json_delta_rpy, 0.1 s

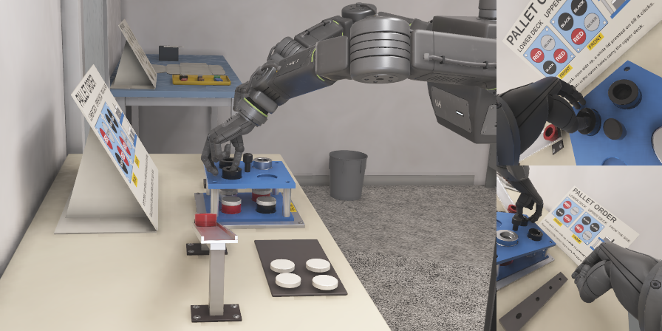R 521 -225 151, 16 24 -96, 93 29 22, 0, tips 17 37 67, 15 40 104, 5 37 62, -8 34 55, -19 33 51. L 595 20 102, 0 0 -100, -100 0 0, 22, tips 13 -20 104, 20 -55 105, 5 -55 105, -8 -34 51, -18 -34 46. Camera 706 1355 476, -12 -96 -26, -99 11 3

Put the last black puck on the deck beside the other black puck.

{"left": {"position": {"x": 1.6, "y": 3.3, "z": 12.6}, "rotation": {"roll": 0.3, "pitch": -0.3, "yaw": 0.0}, "thumb": {"thumb_x": -0.2, "thumb_y": -3.1, "thumb_z": 0.0}, "ring": {"ring_x": 0.1, "ring_y": 0.5, "ring_z": 1.1}}}
